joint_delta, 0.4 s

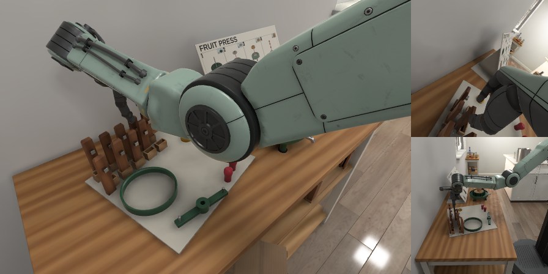R joints -12 46 53 -39 -93 88, 789 20 166, 9 -1 -100, 20 -98 3, 17, tips 19 31 149, 20 82 150, 8 52 89, -13 48 80. Torso joints 696. Base. Camera 231 245 518, 60 -51 -61, -66 -75 -1

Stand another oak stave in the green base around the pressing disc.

R501498465505528526498t500504500i500498500m500499500r500500500 B500500500
